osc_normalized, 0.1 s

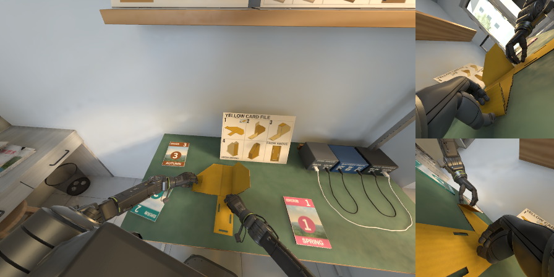R 413 40 17, 31 40 -86, 53 68 50, 4, tips 13 31 103, 18 48 105, 3 49 105, -10 49 102, -23 51 92. L 440 241 22, 38 -43 -82, -54 61 -57, 24, tips 12 -21 104, 17 -57 105, 3 -58 105, -10 -58 102, -23 -60 92. Base. Head 22 44. Camera 127 31 735, 66 27 -70, 37 -93 0

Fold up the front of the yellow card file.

[-0.002, 0.001, 0.001, 0.000, 0.000, 0.000, 0.26, 0.000, 0.000, 0.000, 0.000, 0.000, 0.000, 0.000, 0.000, 0.000, 0.000, 0.000, 0.000, 0.000, 0.000, 0.000, 0.000, 0.000, 0.000, 0.000, 0.000, 0.000, 0.41, 0.000, 0.000, 0.000, 0.000, 0.000, 0.000, 0.000, 0.000, 0.000, 0.000, 0.000, 0.000, 0.000, 0.000, 0.000, 0.000, 0.000, 0.000, 0.000, 0.000]
